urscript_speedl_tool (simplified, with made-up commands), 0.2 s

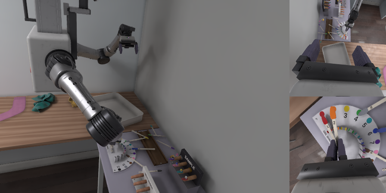R -78 751 873, 0 91 41, 100 0 0, 7. L -60 308 1252, 26 60 -76, -95 4 -30, 94. Base. Camera 1614, 6 45 89, 99 -14 0

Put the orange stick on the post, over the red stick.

right: speedl(in_tool([-0.008, 0.000, 0.020, 0.00, 0.00, 0.00]), a=5)
right: rq_move(255)
left: speedl(in_tool([0.000, 0.000, 0.000, 0.00, 0.00, 0.00]), a=5)
left: rq_move(0)
set_base([0.000, 0.000, 0.00])
